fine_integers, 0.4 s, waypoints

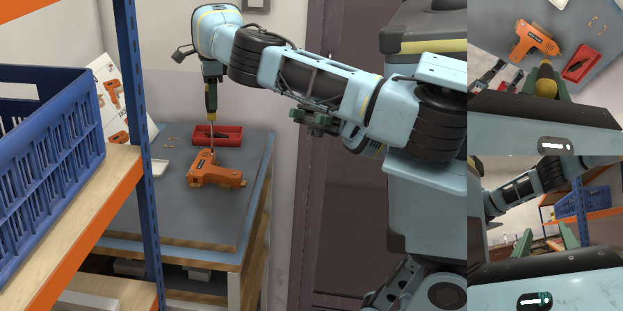R 276 34 1119, 10 90 42, 99 -11 1, 52. L 550 -40 1078, -1 -1 -100, 53 -85 0, 29. Base. Camera 15 989 1571, 36 -79 -49, -91 -42 0
27566,3415,111937,-9424,-8562,-14872,5227,54971,-3974,107767,30155,8659,-116,2924,0,0,0

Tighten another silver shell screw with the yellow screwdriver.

27560,3415,111934,-9425,-8561,-14872,5227,55137,-4204,107208,26232,17193,-34,8,10,23,1
